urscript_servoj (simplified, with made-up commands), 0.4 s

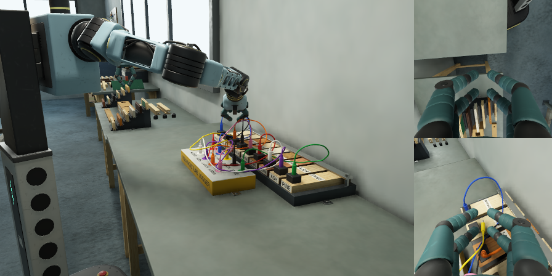R joints 51 71 -65 99 103 -35 54, 561 -258 153, 52 55 -65, 72 -69 -1, 14, tips 19 -15 131, 19 15 131, -19 15 131, -19 -15 131. L joints 90 76 -86 103 96 -94 2, 443 365 228, -4 -8 -100, -91 42 0, 14, tips 19 15 131, 19 -15 131, -19 -15 131, -19 15 131. Torso joints 737. Base. Camera -336 -1176 419, 61 74 -27, 77 -64 -2
right: servoj([0.8825, 1.2368, -1.1397, 1.7236, 1.7933, -0.6055, 0.9501])
right: rq_move(223)
right: set_thumb([0.019, -0.015, 0.131])
right: set_index([0.019, 0.015, 0.131])
right: set_middle([-0.019, 0.015, 0.131])
right: set_ring([-0.019, -0.015, 0.131])
left: servoj([1.5705, 1.3216, -1.5008, 1.7913, 1.6727, -1.6340, 0.0415])
left: rq_move(224)
left: set_thumb([0.019, 0.015, 0.131])
left: set_index([0.019, -0.015, 0.131])
left: set_middle([-0.019, -0.015, 0.131])
left: set_ring([-0.019, 0.015, 0.131])
set_torso([0.737])
set_base([0.000, 0.000, 0.0000])

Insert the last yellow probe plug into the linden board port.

right: servoj([0.8241, 1.2145, -1.1466, 1.6809, 1.8163, -0.5552, 0.8785])
right: rq_move(222)
right: set_thumb([0.019, -0.015, 0.132])
left: set_thumb([0.019, 0.015, 0.132])
